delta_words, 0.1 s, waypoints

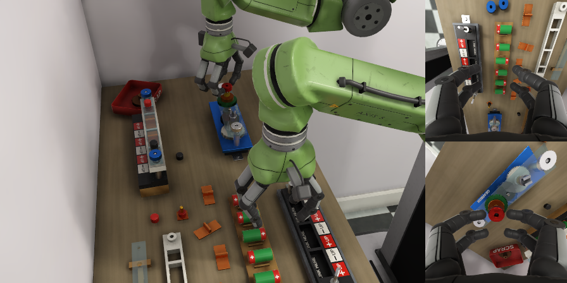R 1 575 853, 0 100 0, -54 0 -84, 31, tips 19 -23 131, 18 24 130, -18 21 130, -18 -21 130. L 86 533 441, 0 100 0, -99 0 -17, 55, tips 18 36 146, 18 -36 146, -18 -36 147, -18 36 146. Base. Camera 683, -2 66 75, 100 3 0

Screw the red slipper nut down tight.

R left 2 near 14 ccw 44 close 1t500500500i500498500m500500499r500500499 L right 0 tipaway 0 close 1t500500500m500500500 B499500500
